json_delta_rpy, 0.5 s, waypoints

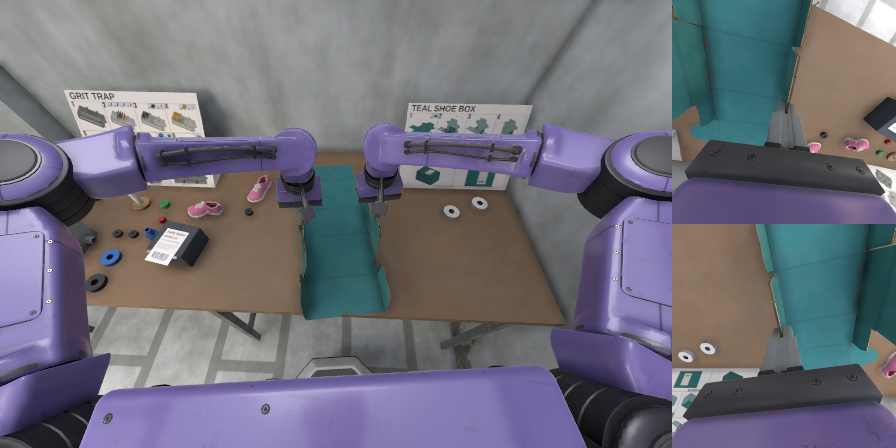R 491 -121 1028, 1 -5 -100, -5 100 -5, 2. L 482 62 1029, 0 4 -100, -6 100 4, 2. Base. Head -3 56. Camera 117 -4 1538, 56 -3 -83, -5 -100 0

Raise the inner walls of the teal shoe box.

{"right": {"position": {"x": 3.7, "y": -41.3, "z": -1.9}, "rotation": {"roll": 9.0, "pitch": 0.6, "yaw": 0.3}, "grip": 0.00}, "left": {"position": {"x": -0.9, "y": 41.2, "z": -3.2}, "rotation": {"roll": -9.2, "pitch": -0.7, "yaw": -0.1}, "grip": 0.00}, "base": {"forward": 0.1, "left": 0.0, "turn_left": 0.0}}
